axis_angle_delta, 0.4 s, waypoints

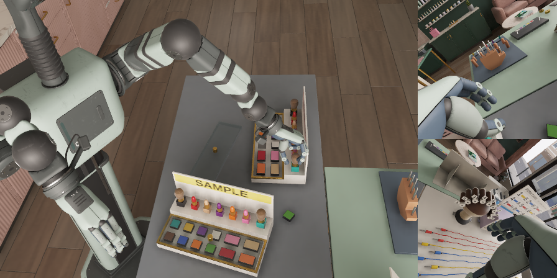R 462 -188 448, 0 0 -100, 100 0 0, 81, tips 13 -10 103, 18 89 104, 3 90 105, -11 90 102. L 539 352 187, 22 -20 -96, -71 -70 -1, 22, tips 12 -22 104, 20 -57 105, 5 -56 105, -8 -34 55. Base. Camera 938 -328 1120, -51 47 -72, 75 65 -10

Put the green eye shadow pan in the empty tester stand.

right position: 0.0 0.0 0.0; rotation: -0.74 -0.67 0.02 0.1
left position: 2.6 -4.6 -3.9; rotation: 0.04 0.05 -1.00 20.4; gripper: 2.2; thumb: 0.0 0.0 0.0; index: 0.0 0.0 0.0; middle: 0.0 0.0 0.0; ring: 0.0 0.0 0.0
base: 0.0 0.0 0.0
